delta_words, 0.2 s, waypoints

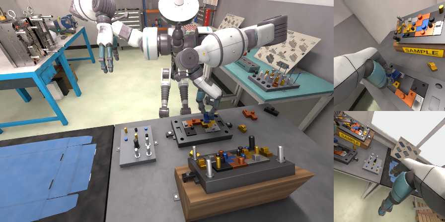R -269 288 719, 0 100 0, 0 0 -100, 119, tips 21 -14 152, 30 130 154, 6 130 155. L 182 447 527, 4 100 -5, -90 6 43, 0, tips 21 -42 153, 25 -72 155, 8 -51 83. Base. Camera 573, -1 64 77, 100 1 0

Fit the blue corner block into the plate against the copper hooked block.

R left 1 away 1 tipaway 0 L left 24 down 4 away 1 ccw 9t503479493i503520492m500499499 B500500500
